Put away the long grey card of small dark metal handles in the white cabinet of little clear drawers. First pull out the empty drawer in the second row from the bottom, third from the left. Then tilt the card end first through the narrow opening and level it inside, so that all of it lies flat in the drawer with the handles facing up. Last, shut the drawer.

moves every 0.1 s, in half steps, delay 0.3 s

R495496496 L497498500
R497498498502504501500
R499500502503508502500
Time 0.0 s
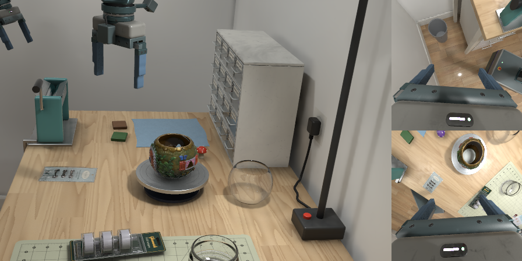C523 R463579498500600500580500440110e444510411 L351609675542590490474501404110e281583606

R504504508509518505500e498512499
R508508516515530510500e500510500
R513512526520544516500e497510498
R516516538528558522500e495528496
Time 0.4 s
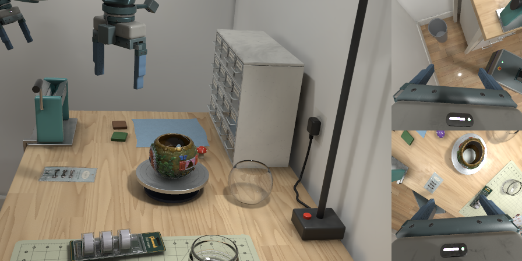C523 R463579499499600501578502437110e443511411 L351609675542590490474501404110e281583606

R519520548533572529500e492540497
R522520556537580534500 L498496499
R525520558539584538500
R526516561541584542500
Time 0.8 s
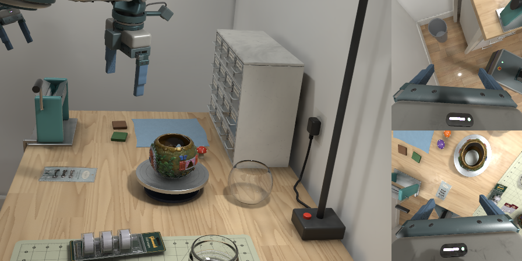C523 R466582504491598516557518420110e443514410 L350609675542590490474501404110e281583606

R526512561540584547500
R526510561540582549500
R527506559540580552500
R528504558541578555500
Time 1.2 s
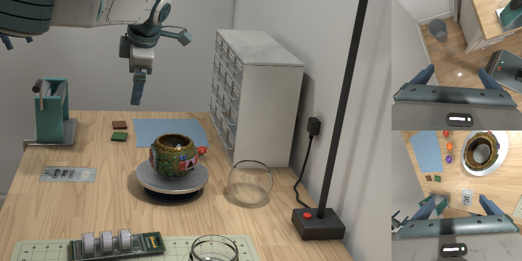C523 R471586515484588544506545411110e441522410 L351609675542590490474501404110e281583606

R528502555541576558500
R526502554541574561464
R528500552543570562500
R528498548543568565500
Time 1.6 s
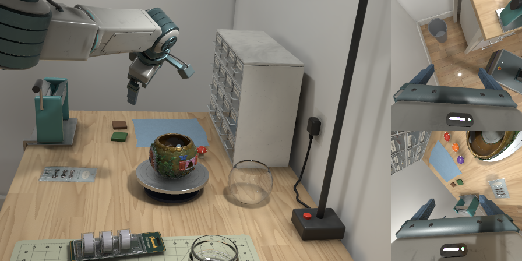C523 R476588525486569570451557434110e438533409 L351609675542590490474501404110e281583606

R530496546546566567500
R529496543547564570500
R531496542548560571500
R532494538548558571500
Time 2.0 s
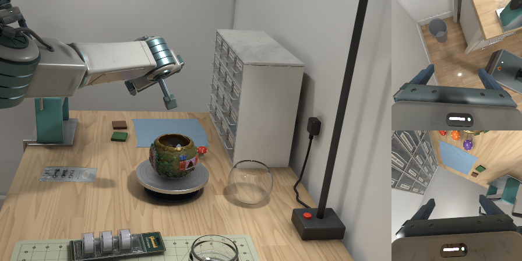C523 R481588534498546589412541477104e433547411 L351609675542590490474501404110e281583606

R531496535550556572500
R531498532552554574500
R532498530555552576500
R532500528556550577500
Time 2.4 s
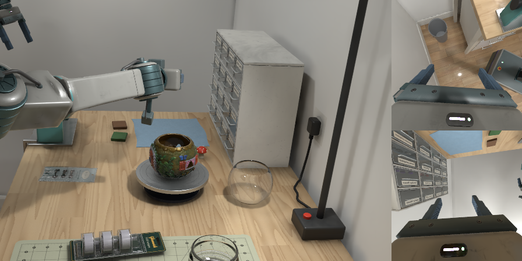C523 R487588542517522596402501518074e426562415 L351609675542590490474501404110e281583606

R533502526556548577500
R533506526559546577500
R533508526559544577500
R531512525562544577500
